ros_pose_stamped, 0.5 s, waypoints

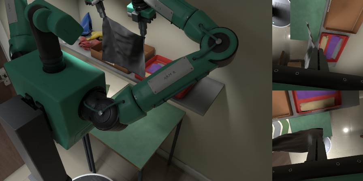R 437 -116 1565, 24 1 -97, 0 -100 -1, 2. L 437 128 1581, 23 -11 -97, 97 3 23, 2. Base. Camera -263 -590 1960, 61 44 -66, 60 -80 3
right_pose: {position: {x: 0.4372, y: -0.1156, z: 1.5655}, orientation: {x: -0.993, y: 0.000, z: -0.119, w: 0.003}}
right_gripper: {position: 0.0017}
left_pose: {position: {x: 0.4373, y: 0.1277, z: 1.5807}, orientation: {x: 0.696, y: 0.706, z: 0.043, w: 0.121}}
left_gripper: {position: 0.0017}
base: {forward: 0.0000, left: 0.0000, turn_left: 0.000}

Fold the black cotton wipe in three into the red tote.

right_pose: {position: {x: 0.4478, y: -0.1348, z: 1.5612}, orientation: {x: -0.993, y: 0.005, z: -0.118, w: 0.002}}
right_gripper: {position: 0.0000}
left_pose: {position: {x: 0.4485, y: 0.1084, z: 1.5750}, orientation: {x: 0.696, y: 0.706, z: 0.043, w: 0.123}}
left_gripper: {position: 0.0000}
base: {forward: 0.0002, left: 0.0000, turn_left: 0.000}
